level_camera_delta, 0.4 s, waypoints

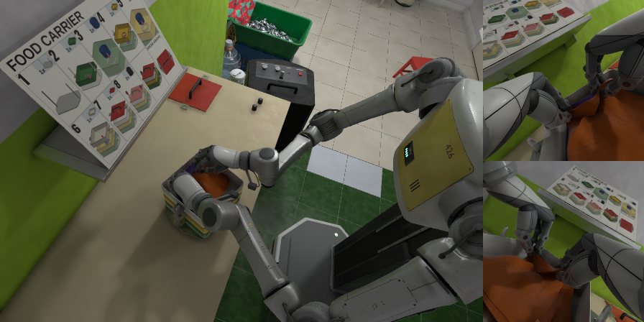R -27 836 502, -62 78 2, -76 -61 20, 1, tips 17 42 134, 25 58 136, 7 61 135, -11 62 131. L -84 835 433, -29 88 37, 67 47 -58, 1, tips 16 -38 134, 25 -54 136, 7 -57 135, -11 -57 132. Base. Camera 1817, 11 83 54, 99 -14 0

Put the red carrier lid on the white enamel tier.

R500500501500500500518t498491500i500510499m500506500r500505501 L500500499500500500518t499504500i500485499m500489500r500488500 B500500500
